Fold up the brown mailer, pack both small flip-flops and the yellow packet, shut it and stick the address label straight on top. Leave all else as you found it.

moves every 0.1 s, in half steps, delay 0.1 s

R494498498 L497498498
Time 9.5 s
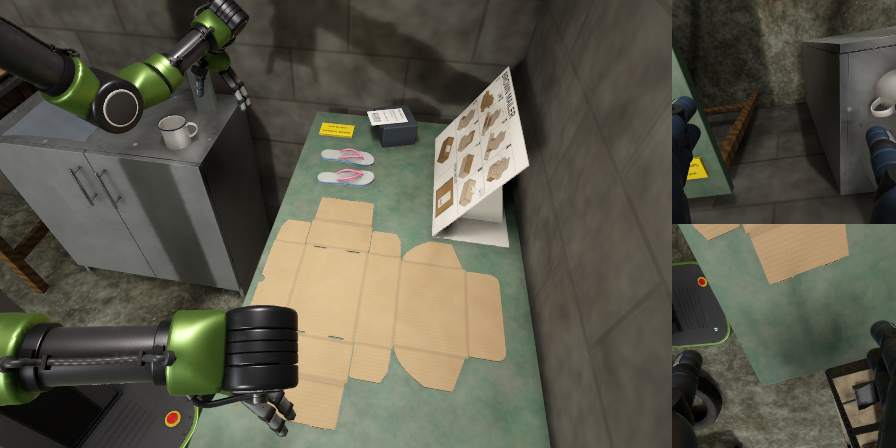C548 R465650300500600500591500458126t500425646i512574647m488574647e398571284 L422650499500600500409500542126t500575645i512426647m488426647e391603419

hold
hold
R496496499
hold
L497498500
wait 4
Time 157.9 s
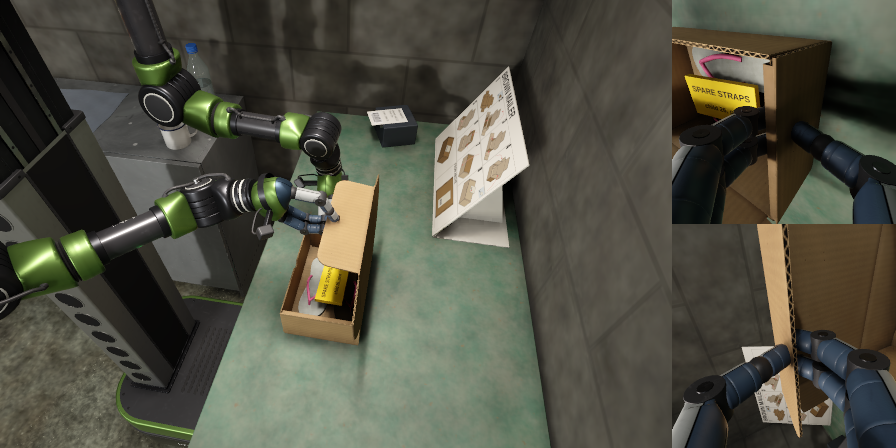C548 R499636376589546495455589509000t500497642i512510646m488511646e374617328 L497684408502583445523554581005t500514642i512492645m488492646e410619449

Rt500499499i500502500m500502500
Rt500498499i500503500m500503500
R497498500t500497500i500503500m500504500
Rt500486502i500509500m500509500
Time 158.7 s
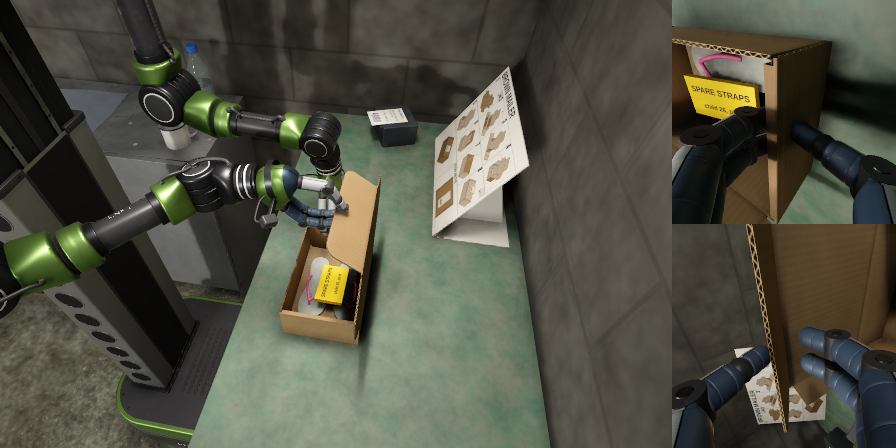C548 R499634376587550496451586510024t500480645i512521647m488521647e374617328 L497684408501583445523553581005t500514642i512492645m488492645e410619449

R485486504t500495501i500504500m500504500
R472472504i500503500m500503500
R460460500t500494500i500505500m500506500
R456456492503500500500m500504500 Lt500481491i500522489m500521489
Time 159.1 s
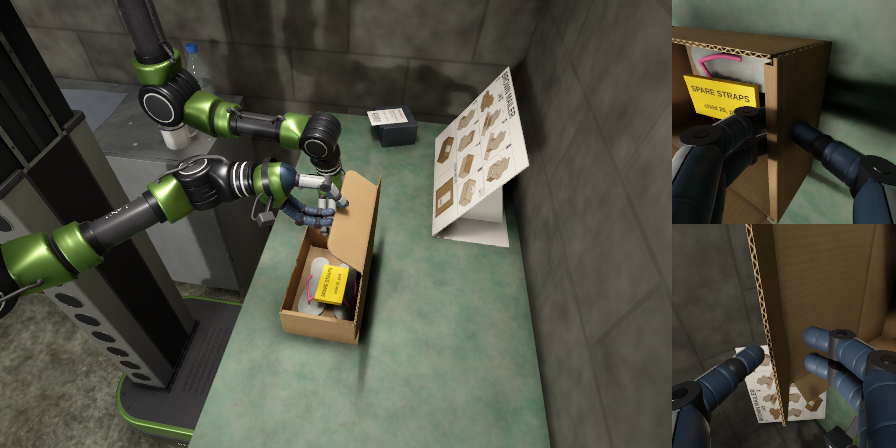C548 R497631376587550496451586510032t500475646i512524647m488524647e372616326 L497684408501583445523553581005t500514642i512492645m488492645e410619449

R458464469526512499500 Lt500492497i500509496m500509496
R462476447552526496500 L497498500t500501500i500499500m500499500
R470488433577540497500 Lt500502500i500498500m500498500
R477494431590548496500 L497494500t500499500i500500499m500501500
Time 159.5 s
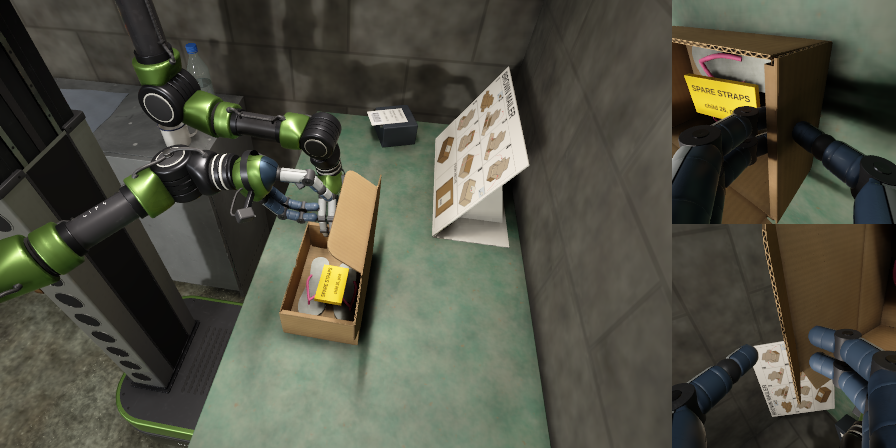C548 R490626371587550497453583529040t500471646i512528647m488528647e367615322 L497684409501583445523553581009t500516643i512490646m488490646e410619449

R481500431597552497500 L499484502t500501500i500500499m500500499
R485502432600552499500 L501468506t500503500i500498500m500498500
R487506433602552500500 L502442514t500513501i500485500m500484499
R490508436600552502500 L503422522498498499500t500516502i500483500m500483500
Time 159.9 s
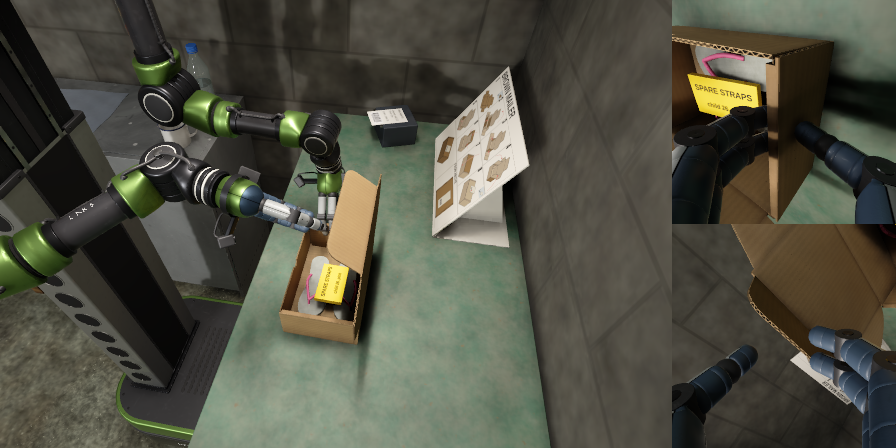C548 R488626359587550501469551580040t500471646i512528647m488528647e364614322 L497681409501583445523554581014t500519643i512488646m488488646e409619449

R494512438599552504500 L504416525493472500500t500509502i500488501m500488501
R498514439600552506500 L506424522487440501500t500502502
R500516443598552508500 L512432521479416502500t500497501
R503516445599552511500 L516434522472408504500t500499500i500501500m500501500
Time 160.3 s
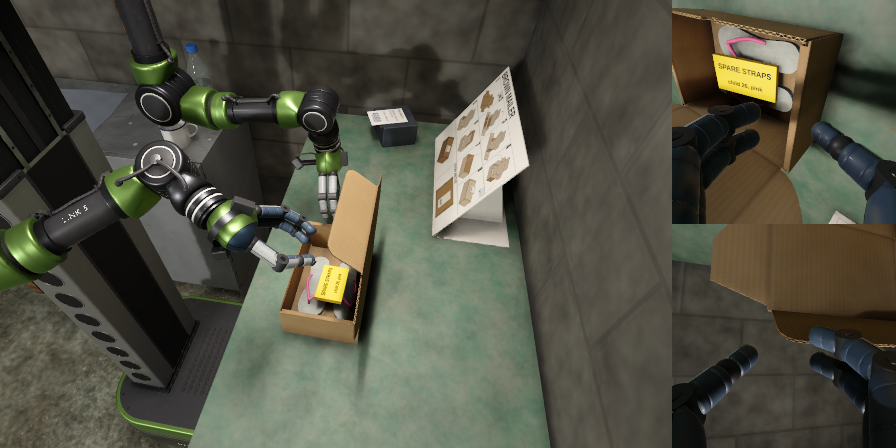C548 R487628349586550505497496600040t500471646i512528647m488528647e361614328 L499668413513581442507557582040t500530646i512473647m488473647e405619450

R507518450598552512500 L523432522464408508500t500499500i500500499m500500499
R512518454599552514500 L526430522458410514500i500499500m500499500
R516520457598552515500 L533430519451414519500i500499500m500499500
R520520460597552517500 L538432516448416524500
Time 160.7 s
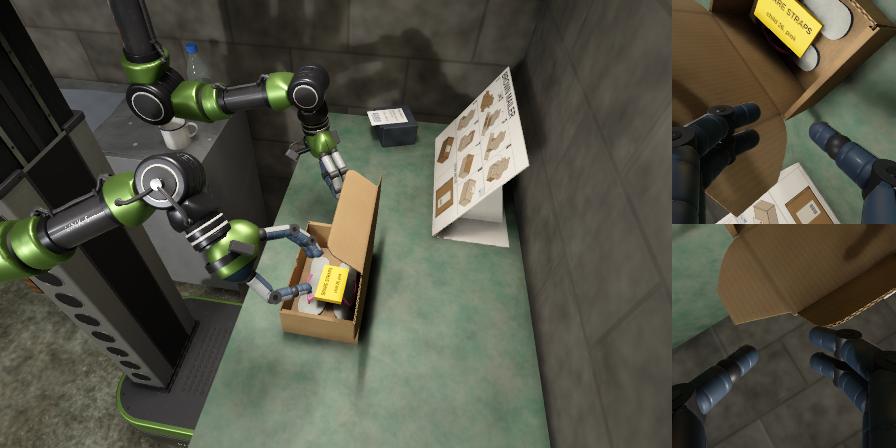C548 R489632340585552509527443578040t500471646i512528647m488528647e365616338 L503656416541570441464572560038t500528646i512473646m488473646e402619450

R523522465597552520500 L543436512446420530500
R525520469596552521500 L544442508444424536500t500501500i500499500m500499500
R529520474597552524500 L544452500445428541500
R531520478597552524500 L546460494444430546500
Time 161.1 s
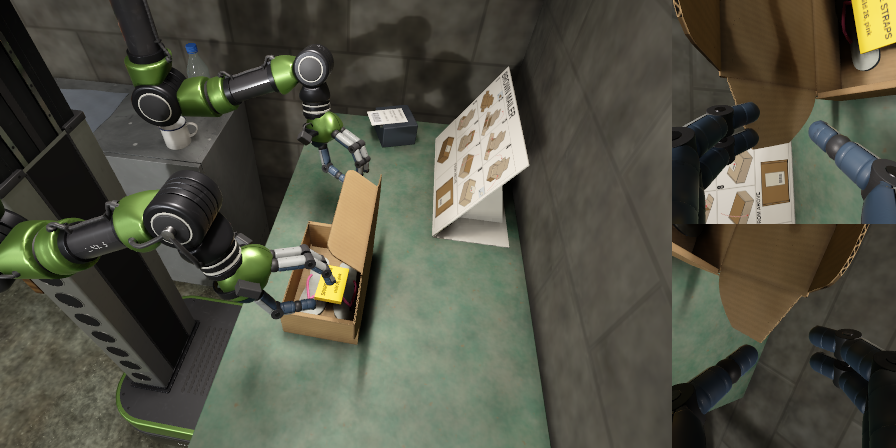C548 R493635334582556513552418524040t500471646i512528647m488528647e377618343 L511646418557560444434574511039t500529646i512473646m488472646e408619449

R535520486595554526500 L546474484446434550500
R539520491594554527500 L545486476450438550500
R546518499592554530500 L533494479464456538500
R549518504586552531500 L517498487
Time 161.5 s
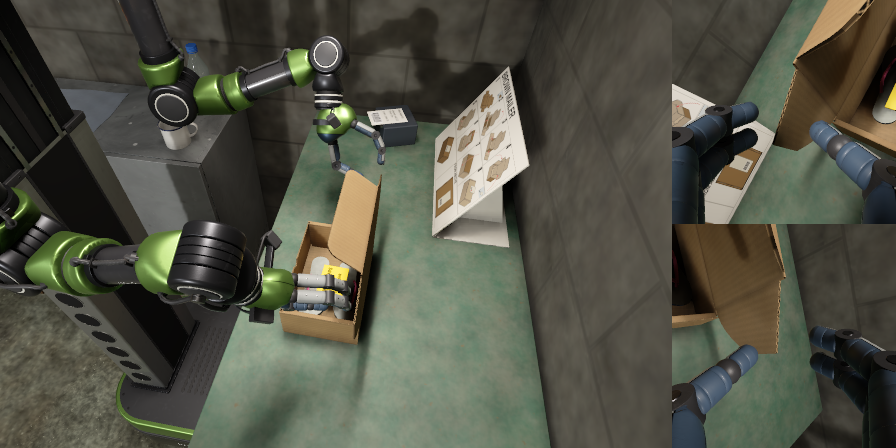C548 R499639332578559520561431462040t500471646i512528647m488528647e389619341 L519642416561561449421549464040t500529646i512472646m488472647e416619449

R537512507564538525500
R519506504
hold
L496498502500500500500
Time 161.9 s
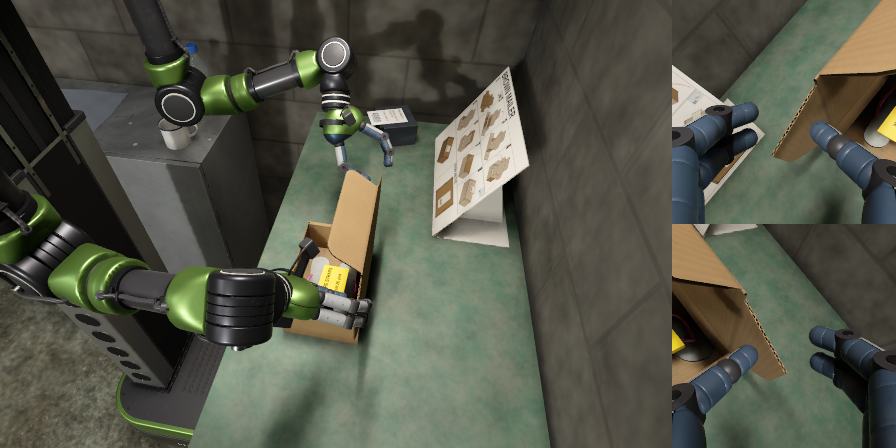C548 R505642333575562524558457430040t500471646i512528647m488528647e395619338 L521642414561561450421542456040t500529646i512472646m488472647e416619449

L497498500
hold
R498508503500502497500t500501500i500499500m500499500 L498508499t500499500
R498524509499502494500t500509497i500493498m500493498 L500524497499500494500t500491498i500506499m500506499
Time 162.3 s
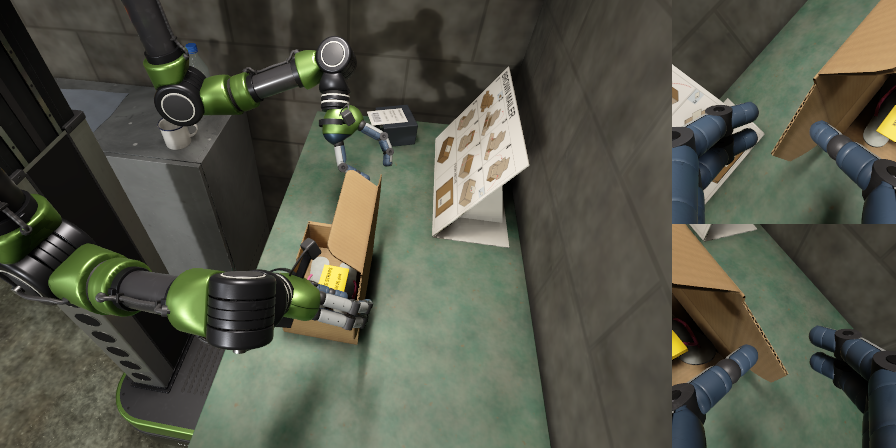C548 R505642333575561524557458430040t500471646i512528647m488528647e395619338 L521642415561561450421542456040t500529646i512472646m488472647e416619449

R498538513499502494500t500503500i500497500m500497500 L501538496499502494500t500497500i500502500m500502500
R501542513t500504500i500495500m500495500 L502544494t500495500i500504500m500504500
R503538510t500502501i500496501m500496501 L503538492t500497501i500504501m500504501
R505528506t500504500i500495500m500495500 L503528492t500496500m500504500
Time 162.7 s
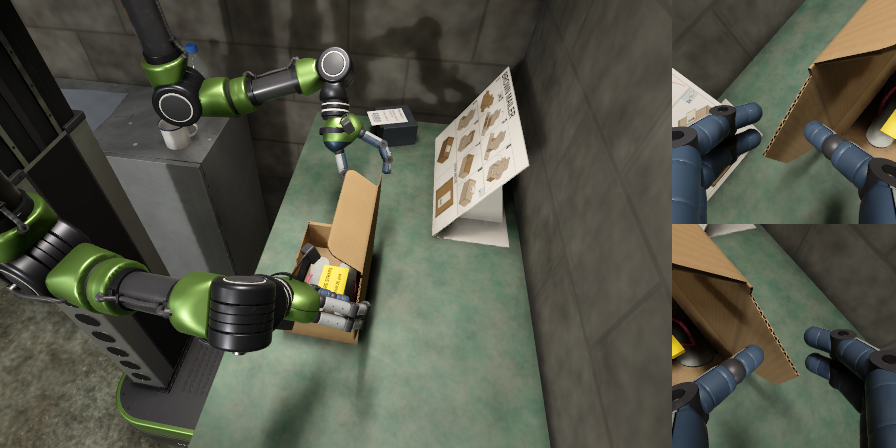C548 R506647335577560523556456429030t500476645i512523647m488523647e393619339 L521648414562560449421544457031t500523645i512476646m488476646e415619449

R505518504t500504500i500495500m500495500 L502516494t500495500i500505500m500505500
Rt500504500i500495500m500495500 Lt500495500i500506500m500505500
Rt500504500i500495500m500495500 Lt500495500i500506500m500505500
Rt500504500i500495500m500495500 Lt500495500i500505500m500505500
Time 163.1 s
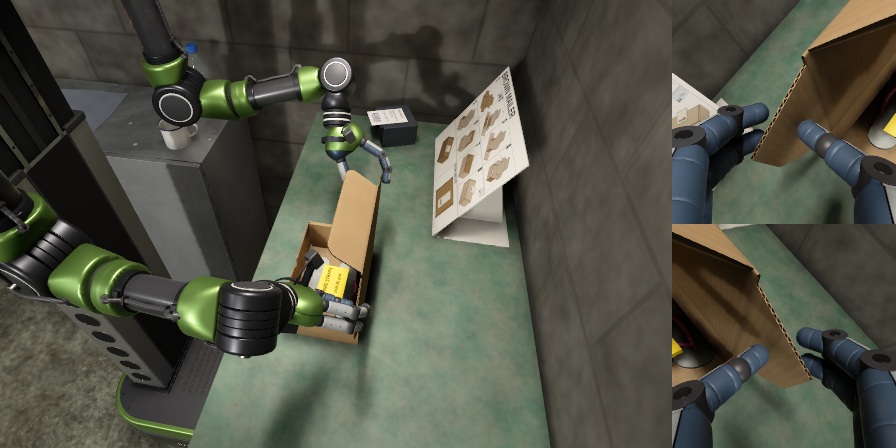C548 R507651335577560524556456429019t500481645i512517647m488517647e393619339 L522651413562560449421544457019t500518645i512482647m488481647e415619449

Rt500504500i500495500m500495500 Lt500495500i500506500m500505500
R497498500t500504500i500495500m500494500 Lt500495500i500506500m500505500
Rt500504501i500495500m500494500 Lt500495500i500506500m500506500
Rt500502501i500495500m500499500 Lt500500499i500506500m500501500
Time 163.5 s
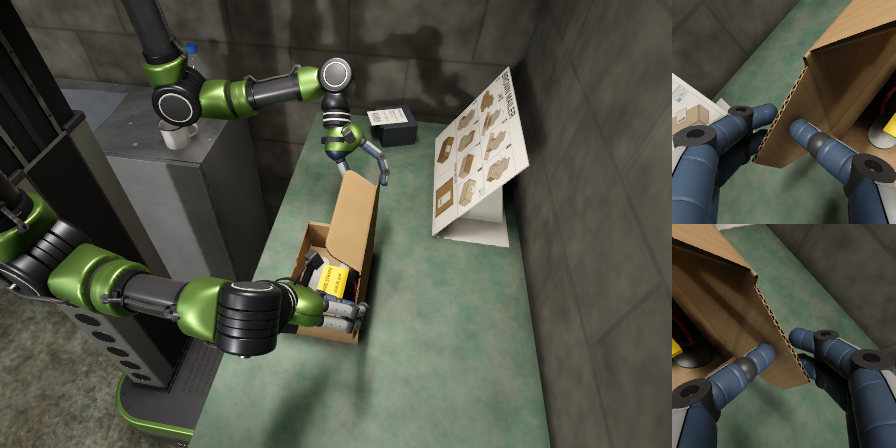C548 R507651335577560523556456430009t500485645i512511647m488512647e393619339 L522651413562560449421544457008t500512646i512489647m488485647e415619449

Rt500499500i500495500m500500499 Lt500501500i500506500m500500499
Rt500507497i500496498m500493497 Lt500492497i500505498m500507497
Rt500520490i500487493m500482492 Lt500479490i500513493m500518493
Rt500530482i500479487m500474487 Lt500469481i500522487m500526488
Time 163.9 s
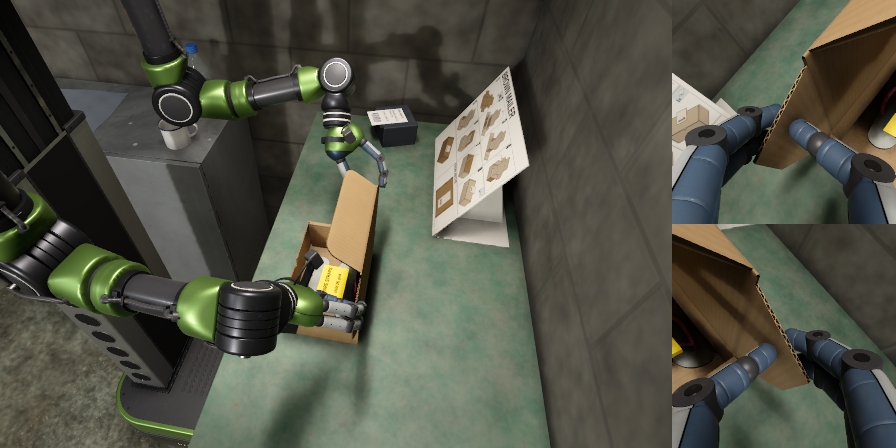C548 R507651335577560524556456430005t500487645i512507646m488511647e393619339 L522651413561560449421544457004t500511645i512493647m488487647e415619449

R494498501500504503500t500531480i500476486m500473486 L494498501500494500500t500469479i500525484m500526486
R488498503502514507500t500529482i500476486 L488498503501486506500t500471481
R478498506503524512500t500528483 L478498503502476514500t500472482m500524487
R472498511506534519500 L472496501502466521500
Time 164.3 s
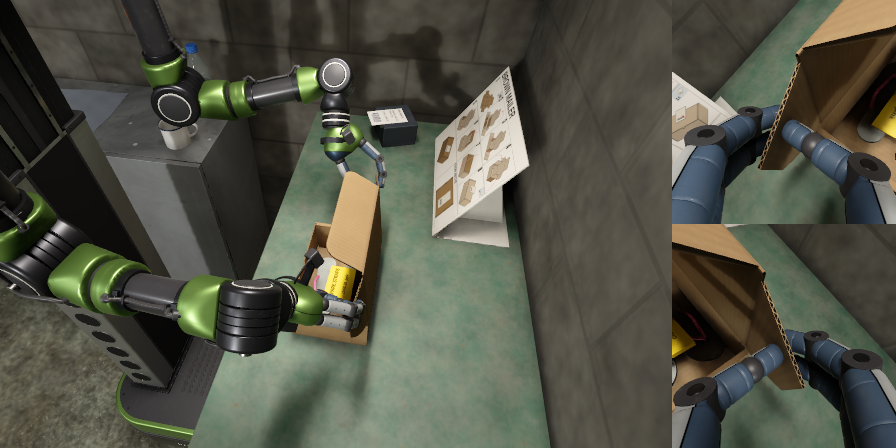C548 R506651336576561521554458427000t500491643i512505645m488507646e391619340 L521651413562561451422542454000t500507643i512494646m488490646e413619449

R469496515511542523500i500478487m500475486 L466496499499458524500i500524486
R469498519515546523500 L464498495495454526500
R469500522521548523500 L463500490491452528500
R471500526525546521500 L462500487486452529500
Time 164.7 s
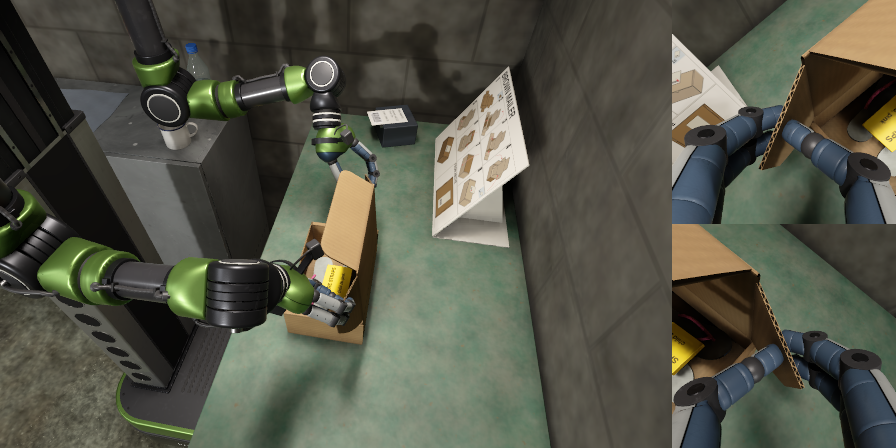C548 R501651338571570508540469414000t500491643i512504645m488508646e386619342 L516651413562570465430531436000t500507643i512495645m488490646e407619449

R474500528529546519500 L463500483481452529500
R477502531533546517500 L465502479475454527500
R481502533536546509500 L468502476471454523500
R482502531538544503500 L469504475467456518500
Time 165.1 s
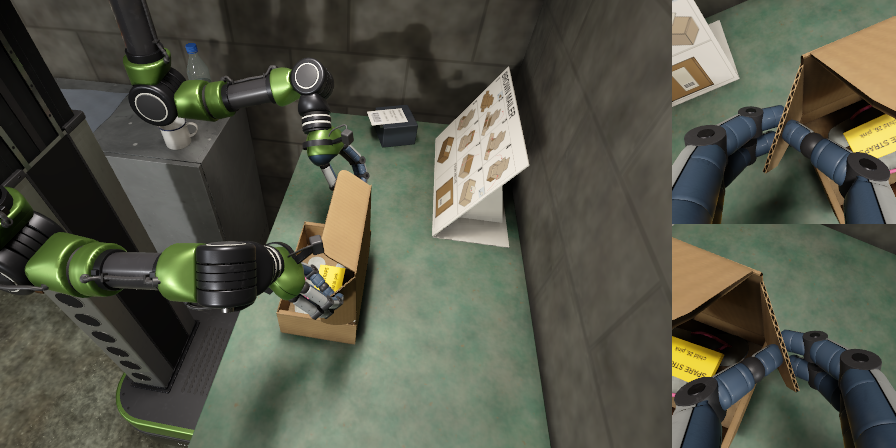C548 R497651342564577502518487402000t500491643i512504644m488507645e380619343 L510651410559577474447513416000t500506643i512494645m488491645e401619450

R485504531538540496500 L472504474464458511500
R489504529536538492500 L475504477464460505500
R490506527532534487500 L475506477464464501500i500524486m500521489
R487508525528530479500m500478488 L474510478466468492500
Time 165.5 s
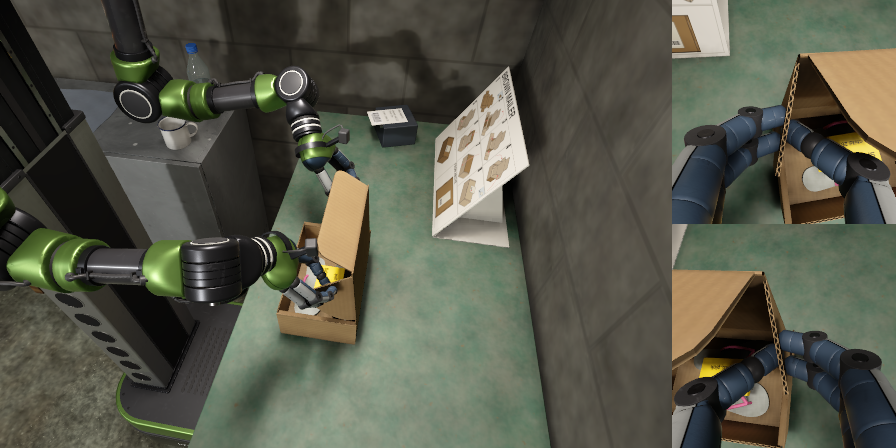C548 R495652347565576502494508401000t500491644i512503644m488505645e372617344 L506652406560576474469492405000t500507643i512495645m488492644e392618452

R476516522520524470500 L465518484471476479500
R464526518508514459500 L455528494476486465500
R454536516497506450500 L447540501483494453500m500519491
R450546510492500444500t500529481i500480489m500480490 L445550507488498446500
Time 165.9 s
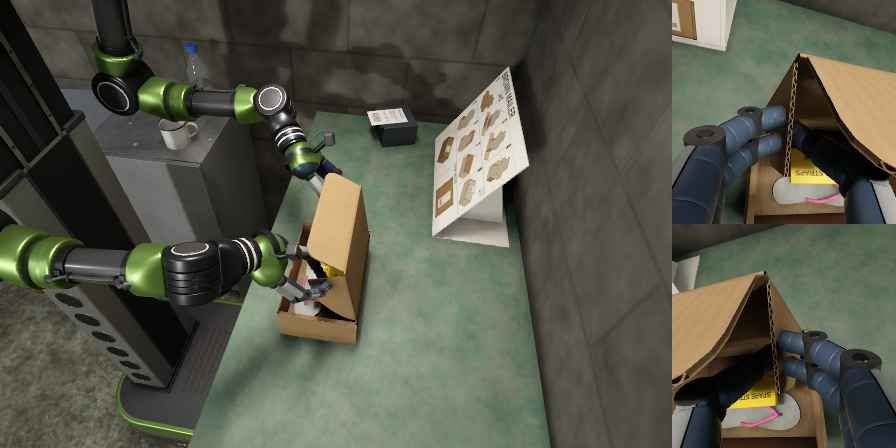C548 R491655351578563501484521403000t500490644i512503644m488504644e358614345 L501654404572563471479480404000t500508644i512494645m488493644e379614456

R450554508488498442500 L447558508488500442500
R454560506487498441500 L451564509488500442500
R459562505487500441500 L458566506490500443500
R468562503488500442500 L465566507490500443500
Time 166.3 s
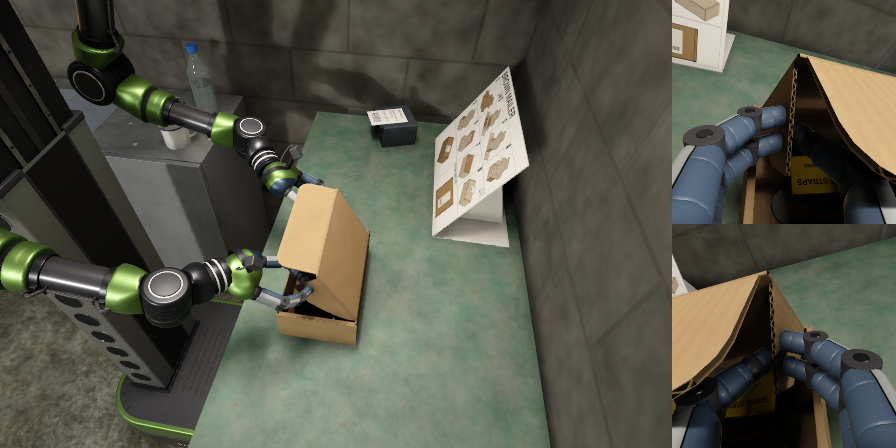C548 R483663352594535498491519402000t500490644i512504644m488504644e352611345 L493662405588534468473481406000t500508644i512494644m488493644e372611459

R475558504490500446500 L474564505492500447500
R482552501490500453500 L482558504493500452500
R489538502491502461500 L489544504495498464500
R494524501493502475500 L493530502496498475500
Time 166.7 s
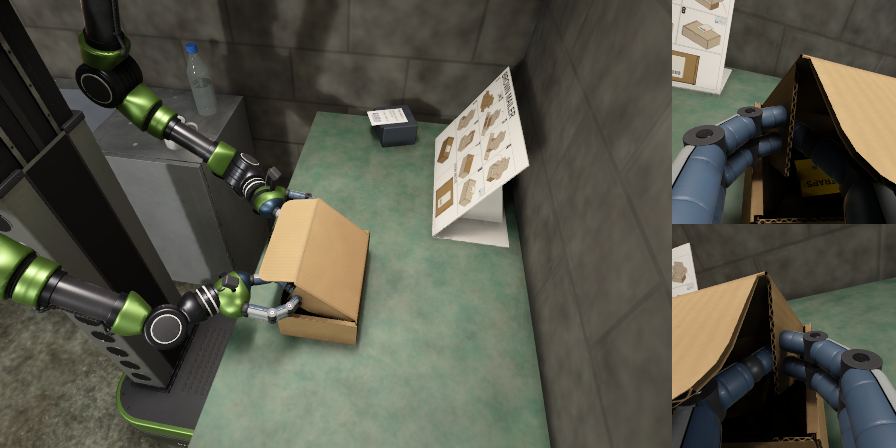C548 R479672352600506497496516401000t500490644i512503644m488504645e360614344 L488671406594505467469484406000t500508644i512495644m488493644e380614457

R500500500497498498500 L501506498501500496500
R510468497498496526500 L510474497509504524500
R516444495501496546500t500523486i500485492m500485492 L518448499517504545500t500477486i500518491m500514494
R512446494500498540500t500508496i500494498m500495498 L515450503516502539500t500492496i500507497m500505498
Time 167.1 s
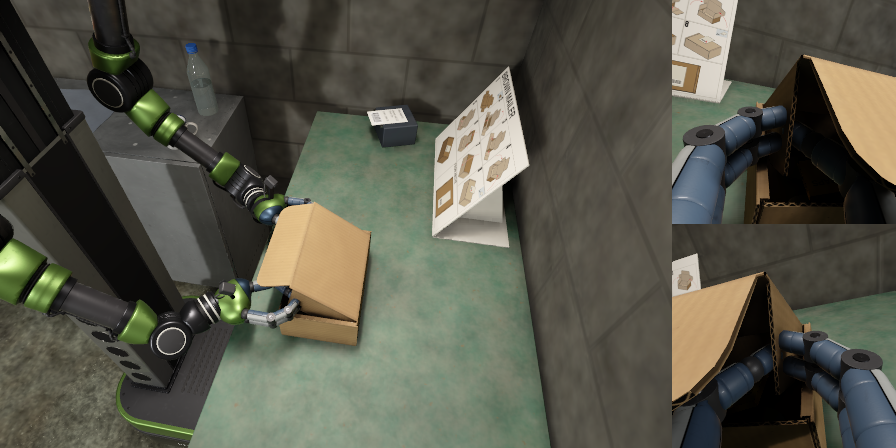C548 R480672352600508498497515401000t500490644i512504644m488504645e357613345 L489671406594507467468485406000t500508644i512495644m488493644e377613457

Rt500499500i500500501m500501500 L509470504511500523500t500501500i500500501m500499500
R502486497498500509500t500498500i500501500m500502500 Lt500502500i500498500m500498500
Rt500498500i500503500m500503500 Lt500503500i500497500m500497500
R503498500t500497500i500504500m500504500 Lt500503500i500496500m500497500
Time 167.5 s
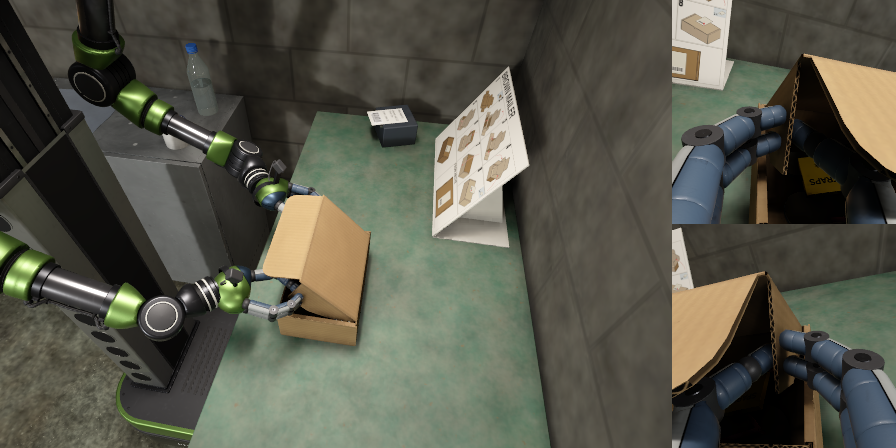C548 R481667351598522498495514401002t500487644i512506645m488507645e353612346 L491666406592522467470486406002t500510644i512492645m488490645e373612457

Rt500495501i500509501m500509501 Lt500506501i500493501m500494501
Ri500510502m500510501 Li500493501m500492501
Ri500509502m500509501 Lt500504500m500494501
Ri500504501m500504500 Lt500503500i500497501m500498501
